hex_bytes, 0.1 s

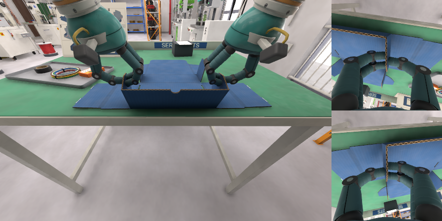R 139 131 272, -16 95 27, -99 -16 -2, 0, tips 0 -10 128, 12 6 131, -12 6 130. L -100 130 266, 15 94 29, -98 17 -4, 0, tips 0 10 129, 12 -7 131, -12 -6 130. Base. Head 0 40. Camera 196, 0 64 77, 100 0 0

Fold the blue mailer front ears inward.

7F88308037B083E728FFF8008008008008008008008008007FD7D680484F81F8F0FF0800800800800800800800800800800800800800800
